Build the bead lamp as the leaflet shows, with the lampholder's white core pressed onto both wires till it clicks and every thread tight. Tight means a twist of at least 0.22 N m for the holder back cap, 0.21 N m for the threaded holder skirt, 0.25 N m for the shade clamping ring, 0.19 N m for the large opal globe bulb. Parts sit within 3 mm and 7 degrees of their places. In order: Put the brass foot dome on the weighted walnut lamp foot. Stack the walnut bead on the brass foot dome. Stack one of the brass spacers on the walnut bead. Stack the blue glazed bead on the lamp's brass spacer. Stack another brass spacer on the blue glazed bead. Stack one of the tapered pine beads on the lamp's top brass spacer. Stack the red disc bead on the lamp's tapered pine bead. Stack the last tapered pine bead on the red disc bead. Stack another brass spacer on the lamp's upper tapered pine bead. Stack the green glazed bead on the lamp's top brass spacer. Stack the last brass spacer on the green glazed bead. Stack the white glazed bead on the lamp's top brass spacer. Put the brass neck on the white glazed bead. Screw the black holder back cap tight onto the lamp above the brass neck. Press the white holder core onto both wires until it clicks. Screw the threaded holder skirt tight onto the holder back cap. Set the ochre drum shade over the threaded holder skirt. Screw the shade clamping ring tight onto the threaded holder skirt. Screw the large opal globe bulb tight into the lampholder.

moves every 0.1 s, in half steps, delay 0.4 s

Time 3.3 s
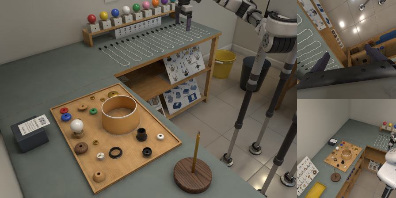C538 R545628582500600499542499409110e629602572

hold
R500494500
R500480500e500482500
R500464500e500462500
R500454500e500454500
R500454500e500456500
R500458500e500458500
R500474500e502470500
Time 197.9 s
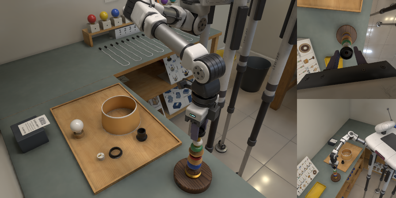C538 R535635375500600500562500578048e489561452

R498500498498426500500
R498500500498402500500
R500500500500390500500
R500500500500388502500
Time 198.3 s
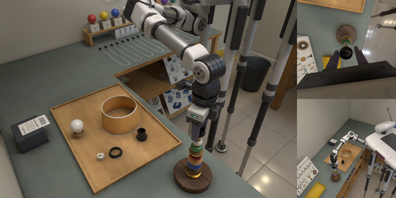C538 R535635375500600500549499587048e489562451

R500500500500388502500
R500500500500386502500
R500500498500386500500
R500500498500386500500
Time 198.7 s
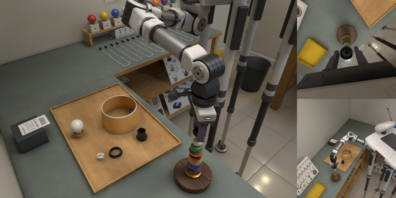C538 R535635375501600500485500599048e487566451

R500500500500388500500
R500500500498388500500
R500500500498386500500
R500500500500386502500
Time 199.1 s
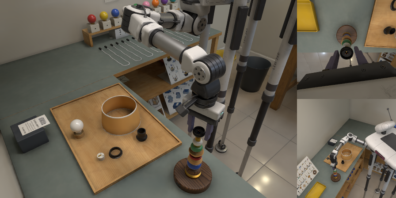C538 R535635375500600501411500546048e486571450

R500500500500386502500
R502500500500386500500
R500500500500386500500
R500500502500388502500
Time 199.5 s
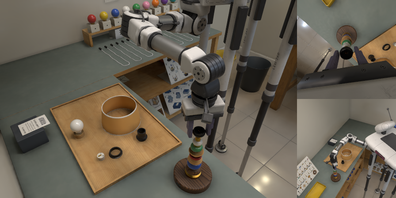C538 R535635375500600500406500466048e485575450

R500500502500388500500
R500500500500386500500
R498500500500386500500
R500500500500386502500
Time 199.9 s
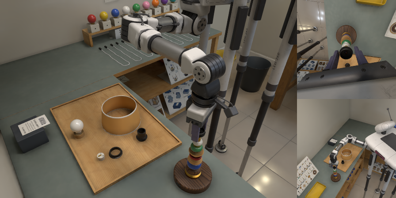C538 R535635375500600500453500412048e485578450

R500500500500386500500
R502500500500386500500
R500500500498388500500
R500500500498388502500
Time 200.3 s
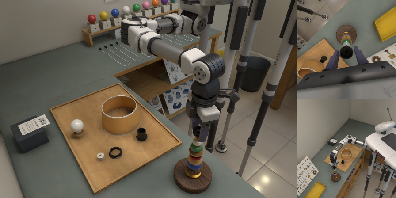C538 R535635375500600500534500406048e484580450

R498500500500390502500
R500500500500392502500e502516494
R500500500500412500500
R500500500500436500500
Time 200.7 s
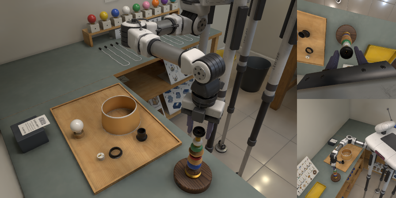C538 R535635375500600500592499461048e484582449

R498500500500464500500
hold
hold
R500500500500500500484
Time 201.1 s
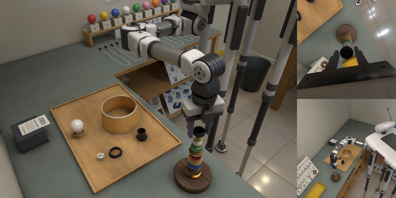C538 R535635375500600500595500530048e484585449

hold
hold
hold
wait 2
R498500500500502500500
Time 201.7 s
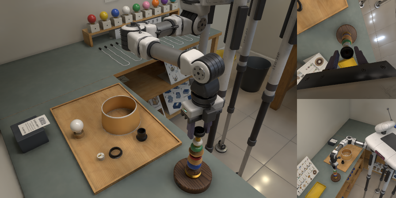C538 R535635375500600500591500541048e483585449

R498500500500520500500
R498500500500546500490
R498500500500574500500
R498500500500598500500
R500500500502612500500
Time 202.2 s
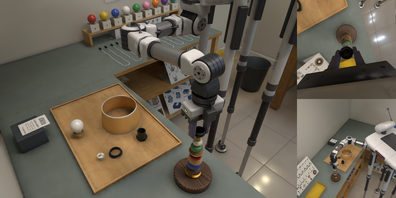C538 R535635375501600500592500539038e484585449

R500500500500614498500
R498500500500614498500
R498500498500614498500
R498500498500614498500
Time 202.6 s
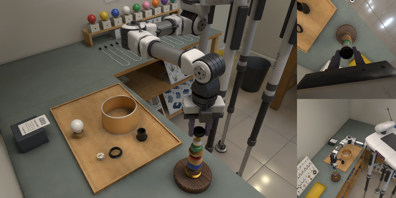C538 R535635375500600500598500482038e484583449

R498500498500614498500
R498502498500614500500
R498502498500614500500
R498502500500614500500
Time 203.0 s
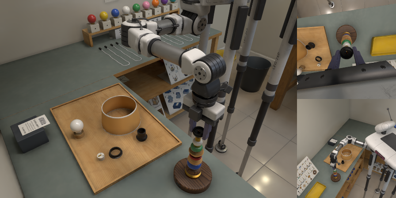C538 R535635375500600501553500415038e484581449

R498502500500614500500e500492502
R498502500500614500500
R498502500500614500500
R498502500500614500500
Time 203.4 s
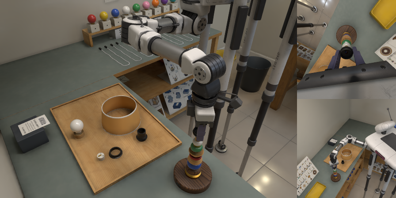C538 R535635375500600500472501404038e484578450

R498502500500614500500
R498502500500614498500
R498502500500614498500
R498502500500614498500
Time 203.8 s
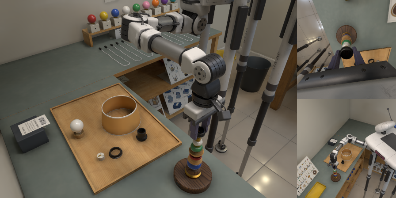C538 R535635375500600500410500456038e485576450

R500502500500614498500
R500502500500614498500
R500502500500612498500
R500502500500612498500
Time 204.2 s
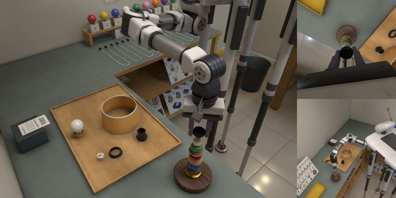C538 R535635375500600500407500537038e486572450

R500502500498614498500
R500502500498612500500
R500502500500606500500
R500502500500588500500
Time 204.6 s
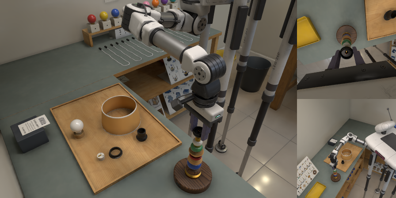C538 R535635375500600501465499594038e487567451

R500502500500564500500
R500502500500536500500
R500502500500514500500
hold
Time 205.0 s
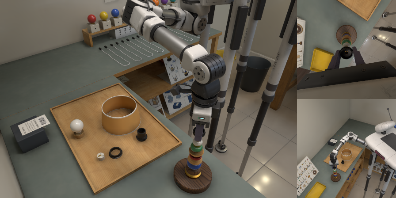C538 R535635375500600501542499591038e489563451

hold
R500502500498498500510
R500502500498498500509
hold
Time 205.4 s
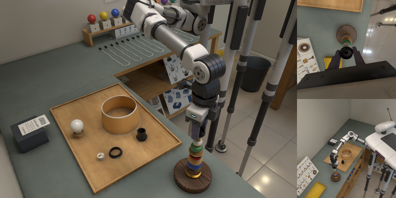C538 R535635375500600501562500579038e489562451

hold
hold
hold
R500498500500490500500
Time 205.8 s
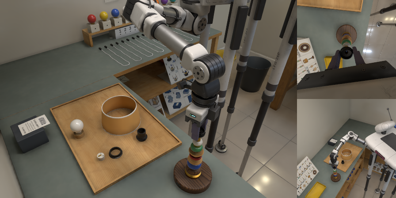C538 R535635375500600500562500579038e489562452

R500500500500468500500
R500500498500442500500
R500500500500414502500
R500500500500396502500e490528498
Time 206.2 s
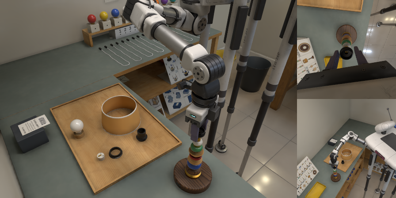C538 R535635375500600500561500579047e489562452

R500500500500388500500
R498500498500386500500
R498500498500386502500
R500500500500386502500
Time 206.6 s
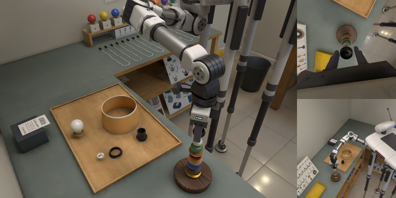C538 R535635375500600500526500597047e488564451

R502500500500386500500
R500500500500386500500
R500500500500388500500
R502500500498388500500
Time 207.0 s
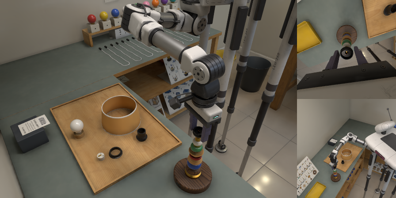C538 R535635375500600500446500584047e486570451

R500500500498386500500
R500500500500386502500
R500500500500386502500
R500500500500386500500
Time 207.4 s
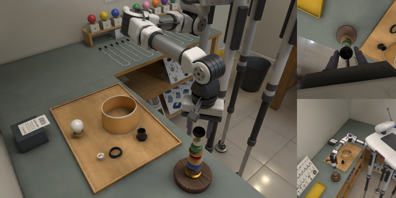C538 R535635375500600500400500506047e485575450

R500500500500386500500
R500500500500388500500
R502500500500388502500
R500500500500386502500
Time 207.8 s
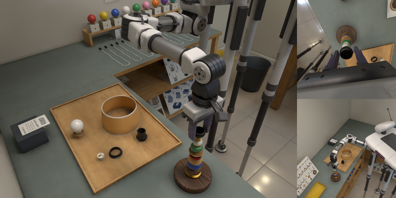C538 R535635375500600500429500430047e484578450

R500500502500386500500
R500500502500386500500
R500500500500386500500
R500500500500386500500
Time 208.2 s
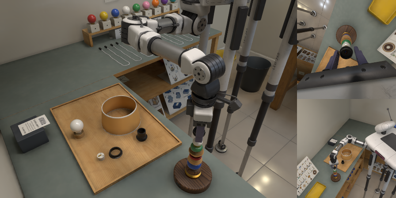C538 R535635375500600500493500400047e484580449

R500502500500388500500
R500500500498388502500
R500500500498390502500
R498500500500402502500
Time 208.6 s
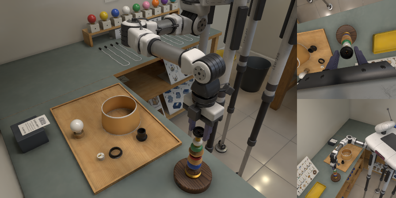C538 R535635375500600500570500428047e484582449

R498500500500424500500
R500500500500450500500
R500500500500476500500
hold
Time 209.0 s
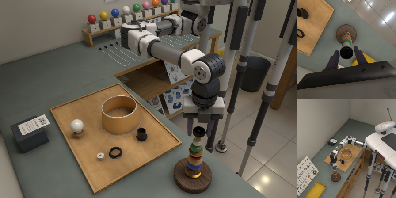C538 R535635375500600500600500502047e484584449

hold
R500500500500500500484
hold
hold
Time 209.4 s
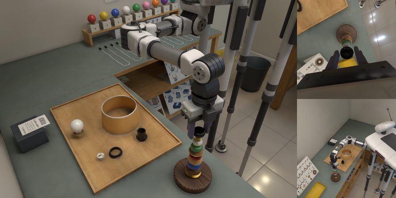C538 R535635375500600500591500541047e484585449

hold
hold
hold
R498500500500502500500
R498500500500520500490
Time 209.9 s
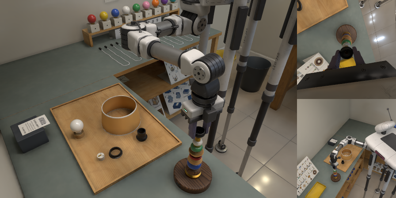C538 R535635375500600500591500541037e484585449

R498500500500546500500e502504496
R500500500500576500500
R500500500500598500500
R500500500500610498500
R500502498500614498500
R500502498500614498500
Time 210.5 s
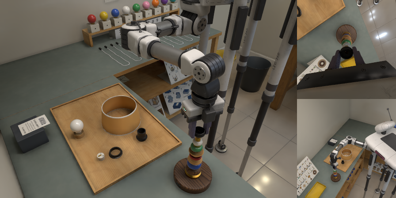C538 R535635375500600500598500520037e484585449

R500502498500614498500
R500502498500614498500
R500502498500614498500
R498502498500614498500
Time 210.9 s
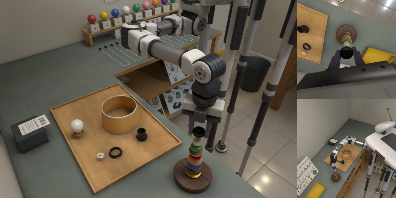C538 R535635375500600500582500443037e484583449

R498502498498612498500
R498502498498614498500
R498502498500614498500
R498502498500614500500
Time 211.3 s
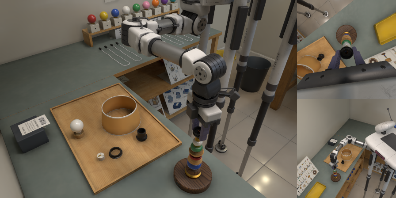C538 R535635375500600501524501403037e484581449

R498502498500614500500
R498502498500614500500e500490504
R498502500500614500500
R498502500500614498500
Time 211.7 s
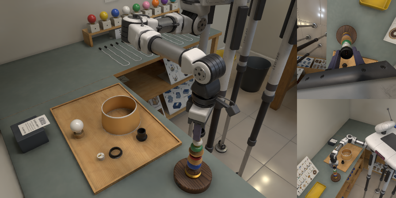C538 R535635375500600500444501417037e484578450

R498502500500614498500
R498502500500614498500
R500502500500614498500
R500502500500614498500
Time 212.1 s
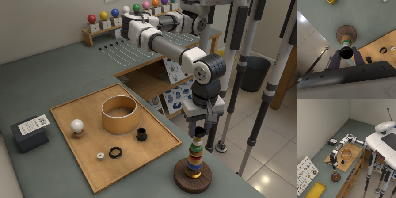C538 R535635375500600500400500496037e485574450

R500502500500612498500
R500502500500612498500
R500502500500614498500
R500502500500612500500
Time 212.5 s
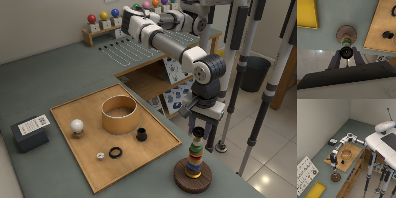C538 R535635375500600500430499572037e486570451

R500502500500606500500e504484504
R500502500500588500500
R500502500500564500500
R500502500500536500500
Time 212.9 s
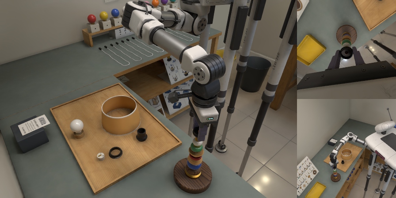C538 R535635375500600501496499600037e487567451

R500502500500514500500
hold
hold
R500502500500500500510
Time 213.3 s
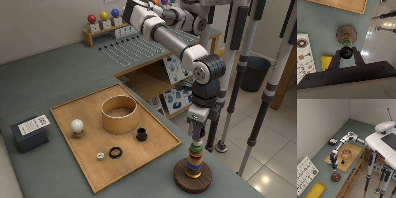C538 R535635375500600500556500583037e488564451

hold
hold
hold
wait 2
R502500500500490500500
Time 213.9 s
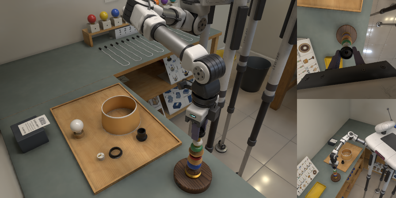C538 R535635375500600500562500578037e488563451

R500500500500466500500
R500500500500440500500
R500500498498414500500
R498500498498396500500
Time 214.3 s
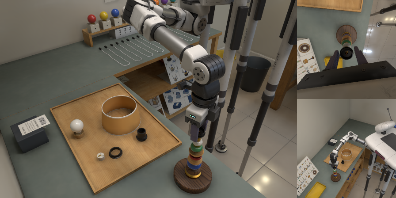C538 R535635375500600500562500579047e488563451

R498500500500388502500
R500498500500386502500
R502500500500386500500
R500500498500386500500
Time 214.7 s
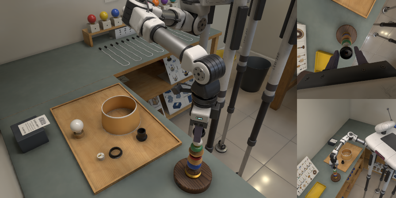C538 R535635375500600500526500597047e487566451

R498500500500386502500
R500500500498386502500
R500500500500388500500
R500500500500388500500
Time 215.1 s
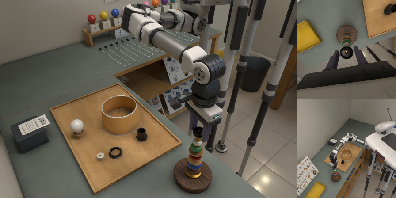C538 R535635375500600500437500578047e486571450

R502500500500386500500
R502500500500386502500
R500500498498386502500
R500500500500386500500
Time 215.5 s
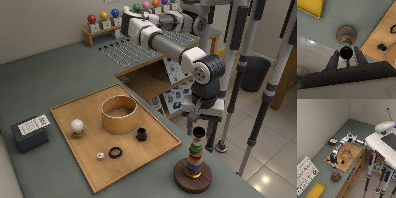C538 R535635375500600500400500506047e485575450

R500500502500386500500
R500500500500386500500
R500500500500386502500
R500500500500386502500
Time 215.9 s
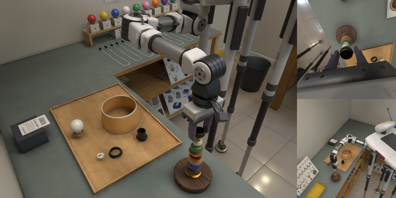C538 R535635375500600500422500438047e485577450

R500500502500386500500
R500500500500388500500
R500500500500388500500
R500500500500386502500
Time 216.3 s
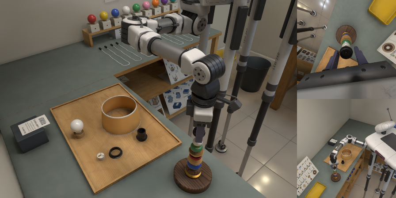C538 R535635375500600500504500400047e484580449

R500500500500386502500
R500500500500388500500e498516500
R500500500500390500500
R498502500500402502500
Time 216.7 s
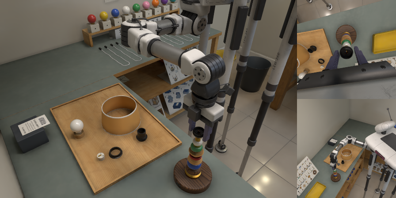C538 R535635375500600500577500436047e484583449

R500500500500424502500
R500500500500450500500
R500500500500476500500
hold
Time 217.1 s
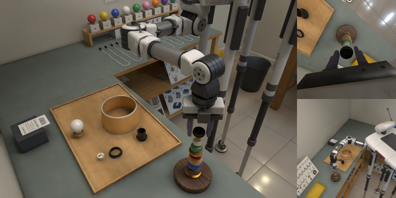C538 R535635375500600500599500512047e484585449

hold
R500500500500500500484
hold
hold
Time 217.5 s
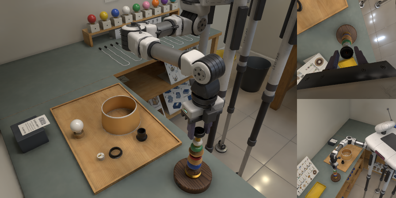C538 R535635375500600500591500542047e484585449

hold
hold
hold
R498500500500502500500
R498500500500522500490
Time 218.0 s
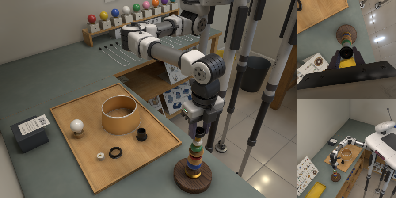C538 R535635375500600500591500542038e484585449

R500500500500548500500
R500500500500578500500
R500500500500602498500
R500500500500614498500
R500500500500618498500
R500502500500618498500e500498500
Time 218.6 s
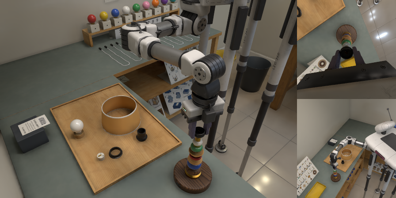C538 R535635375500600500598500519038e484584449

R500502500500618498500
R500502500500618498500
R500502498498618498500
R500502498498618498500
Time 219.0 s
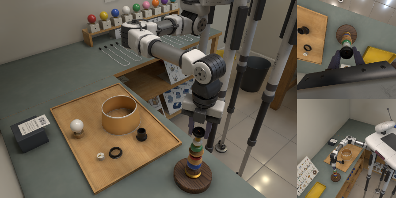C538 R535635375499600500586501449038e484583449

R500502498498618498500
R500502498498618498500
R500502498498618500500
R498502498498618500500
